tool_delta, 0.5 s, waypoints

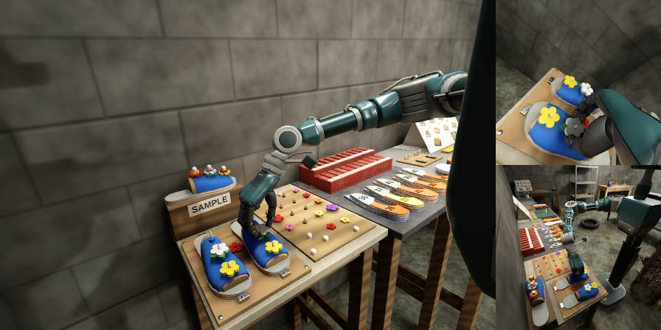R -1 329 489, 0 100 0, -87 0 -50, 29, tips 15 25 124, 23 69 126, 6 68 125, -10 43 56, -22 42 51. Base. Camera 419, -3 32 95, 99 10 0

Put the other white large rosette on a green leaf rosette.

R501500502500500500485t501507499i500496499m500496499r500500500l500500500 B500500500
